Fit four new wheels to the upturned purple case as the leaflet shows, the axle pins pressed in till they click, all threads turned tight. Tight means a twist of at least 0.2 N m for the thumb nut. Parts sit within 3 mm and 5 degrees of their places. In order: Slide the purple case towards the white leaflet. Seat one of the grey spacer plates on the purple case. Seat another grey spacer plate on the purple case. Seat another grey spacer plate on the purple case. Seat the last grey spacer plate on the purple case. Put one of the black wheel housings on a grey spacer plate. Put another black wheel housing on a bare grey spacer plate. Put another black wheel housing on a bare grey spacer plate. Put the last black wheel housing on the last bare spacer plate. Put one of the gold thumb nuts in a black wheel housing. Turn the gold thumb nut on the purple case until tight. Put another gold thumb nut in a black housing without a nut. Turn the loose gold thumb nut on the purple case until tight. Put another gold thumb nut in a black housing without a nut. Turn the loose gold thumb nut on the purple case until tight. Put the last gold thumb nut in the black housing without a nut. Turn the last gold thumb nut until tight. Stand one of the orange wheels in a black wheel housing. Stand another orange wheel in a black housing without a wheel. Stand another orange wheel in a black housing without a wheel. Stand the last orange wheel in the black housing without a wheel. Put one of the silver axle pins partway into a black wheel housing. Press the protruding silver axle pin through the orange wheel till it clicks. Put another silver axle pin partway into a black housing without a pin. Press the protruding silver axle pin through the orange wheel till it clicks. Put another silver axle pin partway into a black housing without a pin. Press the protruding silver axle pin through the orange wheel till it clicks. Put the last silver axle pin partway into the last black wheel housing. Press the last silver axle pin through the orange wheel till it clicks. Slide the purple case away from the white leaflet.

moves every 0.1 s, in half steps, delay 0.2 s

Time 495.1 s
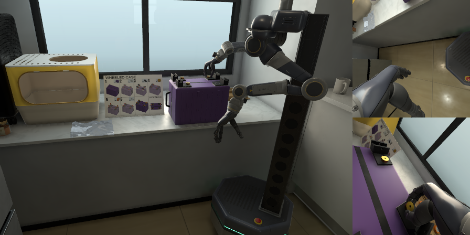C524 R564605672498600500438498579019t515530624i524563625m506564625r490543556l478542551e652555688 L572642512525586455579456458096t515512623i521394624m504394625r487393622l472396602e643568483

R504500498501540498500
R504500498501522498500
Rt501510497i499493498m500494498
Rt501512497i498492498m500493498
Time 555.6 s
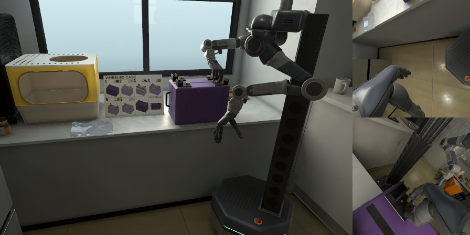C524 R572604639499600500544501410020t514529624i524563625m506565625r490540564l479539558e628549687 L572642512525586456579456458096t515512623i521394624m504394625r487393622l472396602e643567483

R503500499500572500500r500500497e572512509
R503500499499572502500l500500498
R503500499499572502500t503520493i499490497m500490496r500500497l500500498e573506503
R503500499500572500500t503518494i499491497m500491496l500500498
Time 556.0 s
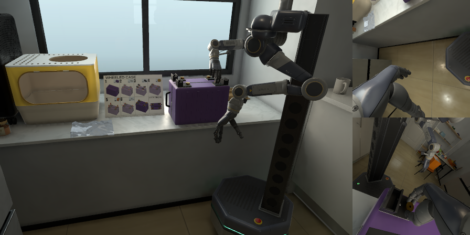C524 R572605639499600501493500400019t514530624i523563625m506564625r490540561l479539555e643551689 L572642512525586456579456458096t515512623i521394624m504394625r487393622l472396602e643568483

R503500499500572500500t503516495i499492497m500492497r500501497l500501498
R504500498500572500500t502514496l500501498e563494497
R504500498500572500500i498493498
R503500499500570500500t502515496i498492498m499491497r500501499l500501499
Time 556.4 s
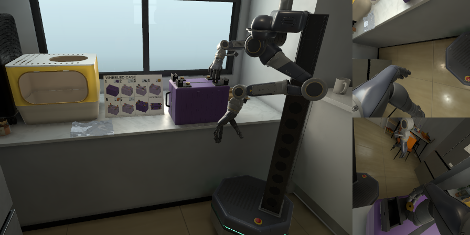C524 R572605639500600500442500418019t515530624i524563625m507565625r490541558l478540552e657551689 L572642512525586455579456458096t515512623i521394624m504394625r487393622l472396602e643568483

R503502499502568501500t503516495l500501499
R504502498503566499500
R504502498501564498500r500501499
R504502498501566498500
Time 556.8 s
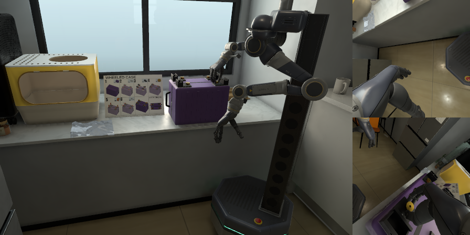C524 R572605639500600501410500457019t515530624i524564625m506565625r490541557l478541551e663550688 L572642512525586456579456458096t515512623i521394624m504394625r487393622l472396602e643568483

R501502498501570498500t502514496r499502499
R501502498500574500500
R501500498502574501500
R501500498503574499500
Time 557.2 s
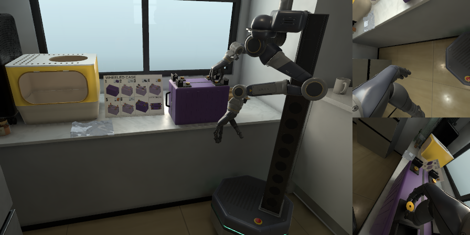C524 R572605639500600500400500508019t515530624i524564625m506564625r490543556l478542551e661563684 L572642512525586456579456458096t515512623i521394624m504394625r487393622l472396602e643568483

R501502498501570498500
R503502499501556498500t501514496m500492497e435540476
R504500498501538498500i499493498m500493497
R504500498502520497500t501513496
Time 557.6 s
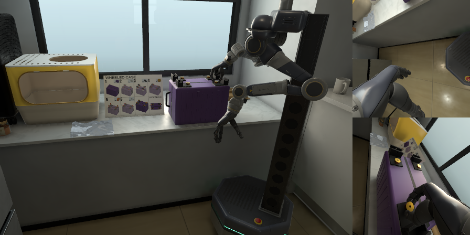C524 R572605638500600499416500554019t515530624i524564625m506564625r489543556l478542551e648575678 L572642512525586456579456458096t515512623i521394624m504394625r487393622l472396602e643568483

hold
hold
R503500499t501510497i499494498m500494498
R503500499500496500500t500503499i500498499m500498499
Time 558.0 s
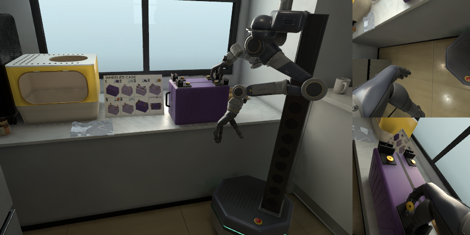C524 R572605638501600500421500562019t515530624i524564625m506565625r489543556l478542551e644577676 L572642512525586455579456458096t515512623i521394624m504394625r487393622l472396602e643568483

R503498499500488500500t500499500i500501500m500501500
R503496499500478500500t500498500i500502500m500502500
R501494498500456500500t500497500i500503500m500503500
R501492498500432500500m500503500e567444532
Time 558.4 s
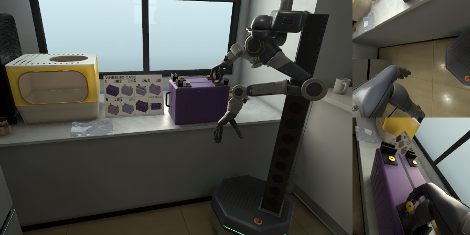C524 R572604638501600500416500555023t515528624i524566625m506566625r489543556l478542551e647575678 L572642512525586456579456458096t515512623i521394624m504394625r487393622l472396602e643568483

R501492498500416500500t500498500i500503500r500499501l500500501e574424536
R500494500500410500500r500498504l500499504
R502496501499412502500r500499503l500499503
R502498501497416501500r500499506l501498505
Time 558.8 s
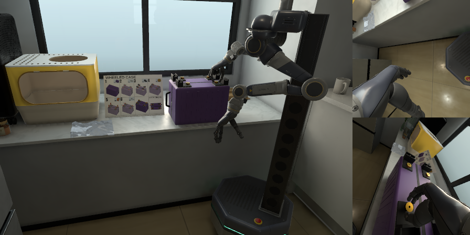C524 R572603638502600501400502499028t515526624i524569625m506569625r490542557l478541552e660561685 L572642512525586455579456458096t515512623i521394624m504394625r487393622l472396602e643568483

R499498502497418501500l501500503
R499498502499420502500r500500503l500500503e484470511
R499502502499416502500r500500502l500500502
R503506499499410502500t500499500r500500502
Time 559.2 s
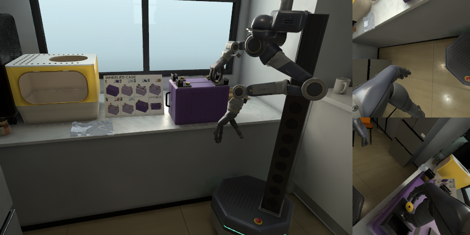C524 R572603639501600502424501435029t515525624i524569625m506569625r490541563l478540557e661548689 L572642512525586456579456458096t515512623i521394624m504394625r487393622l472396602e643568483

R503504499499408502500
R500500500500406500500r500500501l501500501e421504503
R498500499500406500500r500499501
R498500499500406500500e406488496
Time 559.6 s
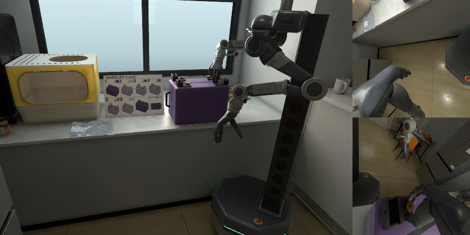C524 R573604639499600501474501403029t515525624i524569625m506569625r490541565l478540559e648551690 L572642512525586455579456458096t515512623i521394624m504394625r487393622l472396602e643568483

R501500498500406500500l500499501
R501498498500412500500e408480486
R501498498501430498500
R501498498503450499500
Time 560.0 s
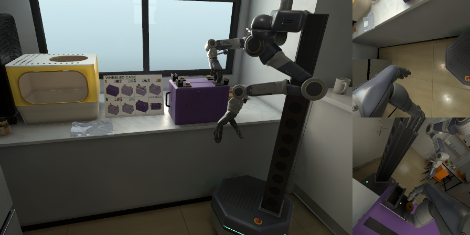C524 R572604639499600499542500409030t515525624i524569625m506569625r490540566l478539560e629548688 L572642512525586455579456458096t515512623i521394624m504394625r487393622l472396602e643568483

R501500498502474501500
hold
R502500501
hold
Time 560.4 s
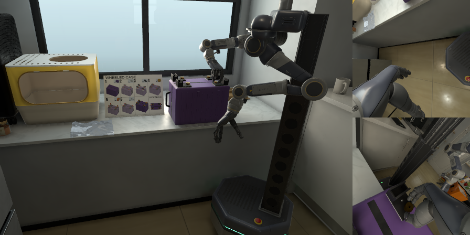C524 R572604639499600500562500422030t515525624i524569625m506569625r490540566l478539560e622547686 L572642512525586456579456458096t515512623i521394624m504394625r487393622l472396602e643568483

Rt500503500i500496500m500496500
R501500498500502500500t500504500i500495500m500495500
R501502498500504500500m500495500
R503502499500514500500t500503500i499497500m500499500
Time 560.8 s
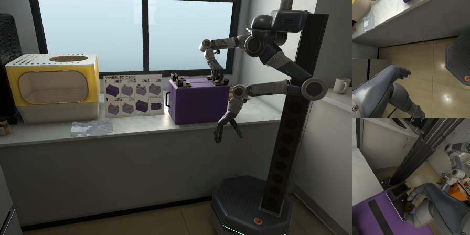C524 R572604639499600500561500421024t515527624i524566625m506566625r490540566l478539560e622547686 L572642512525586456579456458096t515512623i521394624m504394625r487393622l472396602e643568483

R503502499500526500500t501503500m500498499l501500499
R503502499500544500500t502512497i499495498m500494497r500500498l501501498e540506511
R503502499500560500500t502518494i499492497m500491496r500500497l501501497
R503500499500568500500t502514496i499494498m500493498e565512512
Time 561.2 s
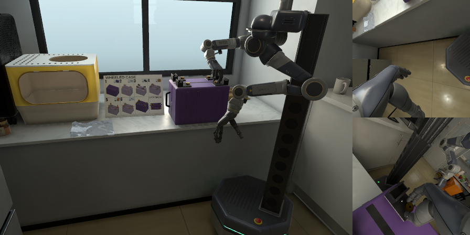C524 R572605639500600500544500410021t515529624i524564625m506565625r490540565l479539559e627548687 L572642512525586456579456458096t515512623i521394624m504394625r487393622l472396602e643568483

R503500499500572500500t502515495i499493498m500492497r500500497l501500497
R503500499499572502500t503517495i499492498m500491497r500500497e576508507
R503500499499572502500t503519494i498491497m499490496l500500498
R503500499500572500500i498491497r500501497l500500498
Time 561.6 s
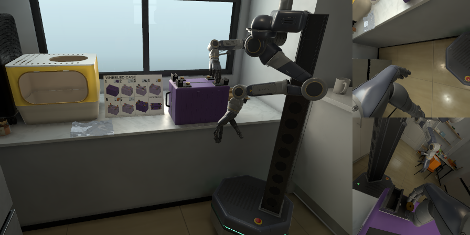C524 R572605639500600500493500400019t514530624i524563625m506565625r490540561l479540556e643550690 L572642512525586456579456458096t515512623i521394624m504394625r487393622l472396602e643568483

R503500499500572500500l500500498e562494498
R501500498502572501500r500501497l500501498
R501500498502572501500t503516495i499492498m500491497l500501498
R503500499500570500500t503518494i499491497m500490496r500501498
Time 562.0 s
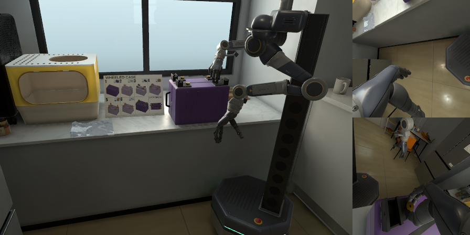C524 R572605639500600501442501418018t514530624i524563625m505564625r490541558l478540553e656549689 L572642512525586456579456458096t515512623i521394624m504394625r487393622l472396602e643568483

R503500499500568500500t502516495m500491497l500501499
R503500499500566500500t502514496i499492498m500492497r500501499l500501499
R504500498500564500500t502516495m500491497r500501499
R502502497500568500500t503518494i498490497m500490496
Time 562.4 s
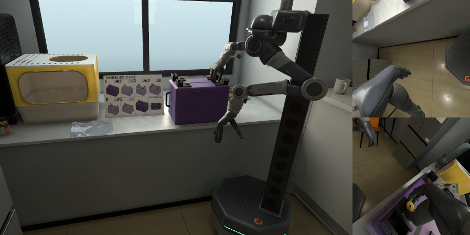C524 R572605639500600501410500457018t515531624i524563625m505564625r490542556l478541551e663549688 L572642512525586456579456458096t515512623i521394624m504394625r487393622l472396602e643568483

R501502498501572498500
R501500498501572498500t503517494i498491497
R501500498500574500500
R501500498500574500500
